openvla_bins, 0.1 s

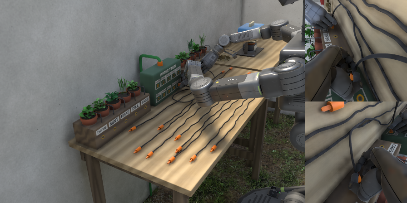R 314 -195 1913, -39 42 82, -47 67 -57, 0, tips 21 36 104, 20 55 106, 6 44 68, -10 41 60, -21 40 54. L 163 -83 1721, -54 54 64, -58 31 -75, 0, tips 19 -36 104, 19 -55 105, 7 -43 67, -10 -41 59, -22 -41 54. Base. Camera 1524, -6 -89 -44

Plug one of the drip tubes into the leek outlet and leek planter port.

128 129 128 128 128 128 35 128 127 129 128 130 128 128 127 129 128 128 128 128 128 128 129 128 128 128 128 128 34 129 129 128 128 126 129 128 128 128 128 128 128 128 128 128 128 128 128
